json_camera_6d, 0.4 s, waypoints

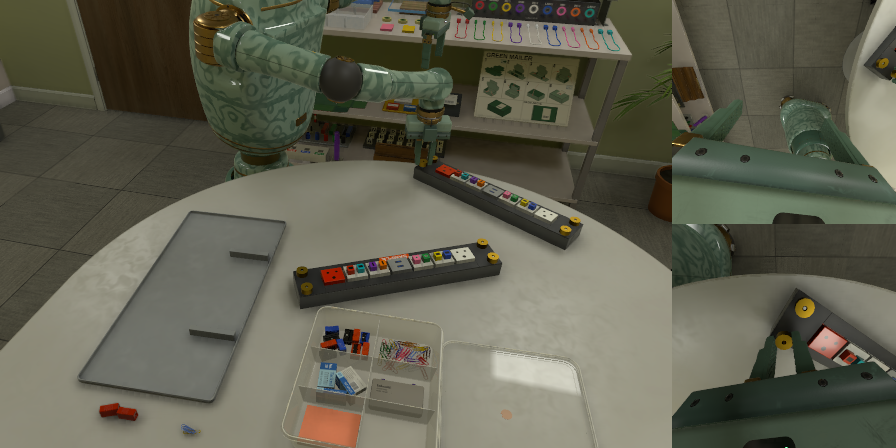R 236 -173 1392, -1 79 61, 100 1 1, 22. L 283 -488 1521, -1 80 61, -46 53 -71, 110. Base. Camera 763, 1 -80 -61
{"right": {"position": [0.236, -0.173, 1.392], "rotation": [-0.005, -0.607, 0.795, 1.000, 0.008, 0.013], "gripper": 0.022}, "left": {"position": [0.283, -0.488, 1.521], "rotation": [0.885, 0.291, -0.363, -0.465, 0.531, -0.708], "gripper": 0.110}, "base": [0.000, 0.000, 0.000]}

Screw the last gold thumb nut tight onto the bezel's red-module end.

{"right": {"position": [0.235, -0.166, 1.398], "rotation": [-0.004, -0.606, 0.795, 1.000, 0.008, 0.011], "gripper": 0.012}, "left": {"position": [0.283, -0.488, 1.521], "rotation": [0.885, 0.291, -0.363, -0.465, 0.531, -0.708], "gripper": 0.110}, "base": [0.000, 0.000, 0.000]}
